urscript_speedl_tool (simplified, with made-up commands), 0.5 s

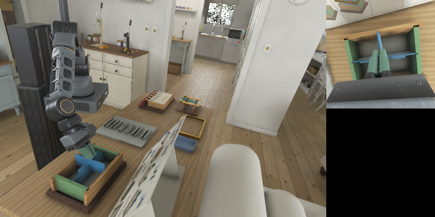R -211 488 528, 51 84 -18, -34 0 -94, 2. Base. Camera 615, 5 46 89, 99 -11 0

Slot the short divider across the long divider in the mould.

speedl(in_tool([-0.005, 0.000, 0.001, 0.00, -0.06, 0.01]), a=5)
rq_move(255)
set_base([0.000, 0.000, 0.000])
